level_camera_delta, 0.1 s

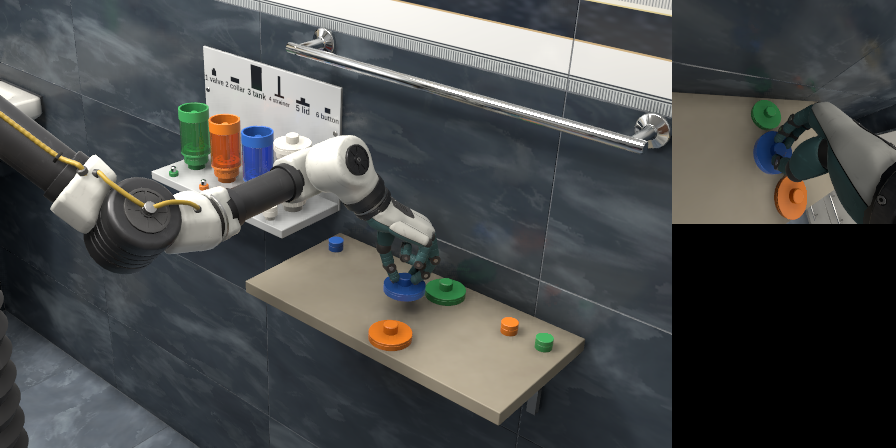R 116 696 1177, 0 100 0, 99 0 16, 15, tips 15 33 124, 24 62 125, 6 63 125, -9 41 57, -21 41 52. Base. Camera 760, 1 46 89, 100 -2 0

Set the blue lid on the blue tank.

R482484511500502500486t502514496i499493498m500495498r499500500l500500500 B500500500
